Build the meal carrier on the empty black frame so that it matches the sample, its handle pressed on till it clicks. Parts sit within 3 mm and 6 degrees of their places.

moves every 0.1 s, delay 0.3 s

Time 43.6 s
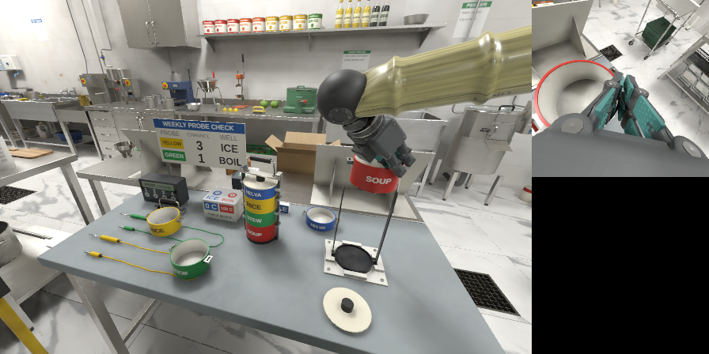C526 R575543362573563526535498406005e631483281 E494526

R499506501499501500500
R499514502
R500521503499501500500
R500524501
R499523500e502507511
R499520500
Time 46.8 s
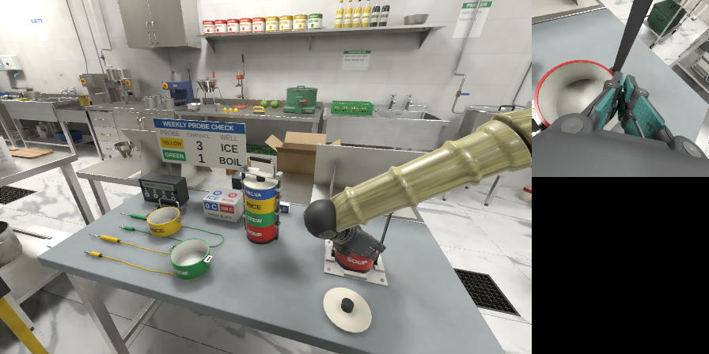C526 R575607362574563524533497406005e624501315 E494526

R500500500
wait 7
R500500500500500500530
hold
hold
hold
hold
hold
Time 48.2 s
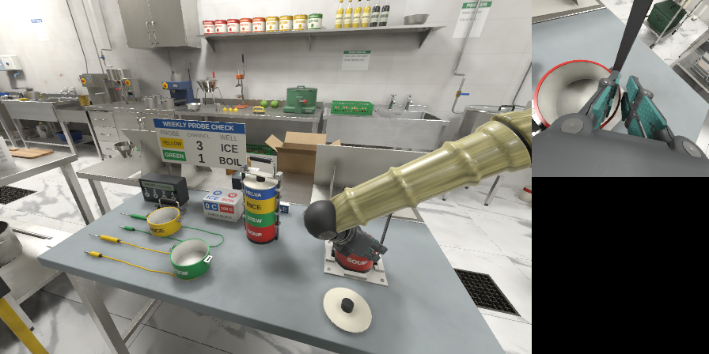C526 R575608362574563524533497406036e624501314 E494526

R495492498
R489484496
R479475495500497500500
R471471495500494500500
R464474496500489500500
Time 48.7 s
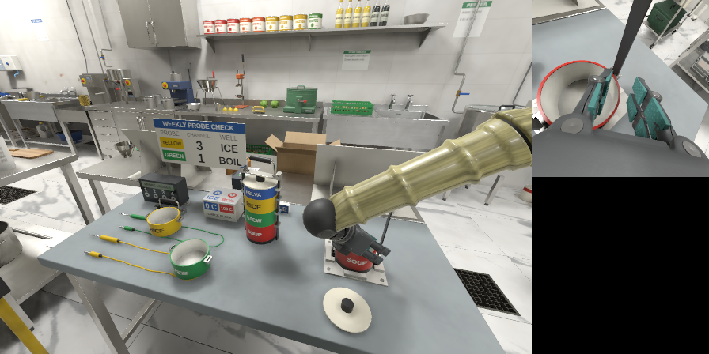C526 R572603361573564524534497406036e623499313 E494526

R459481497500485500500e481486500
R456489499500483501500e480490504
R456494501499482501500e480492506
R456496501499481501500e479493507
R456498500500481501500e479494508
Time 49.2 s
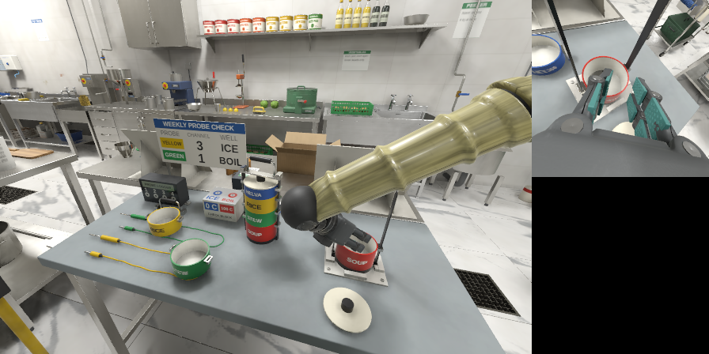C526 R551592360565564541556497417036e613490312 E494526

R456500500500482501500e479496509
R454501501500482501500e479498510
R453502501500481501500
R453502500499481501500
R452503500499481501500
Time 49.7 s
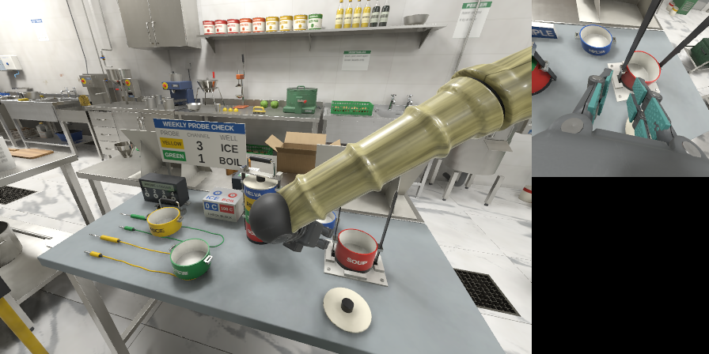C526 R526591360547565560581497441036e600487317 E494526

R451503500500482502500
R451503500500482502500
R451504500499481501500
R450504500499481501500
R450504500499481501500e482508514
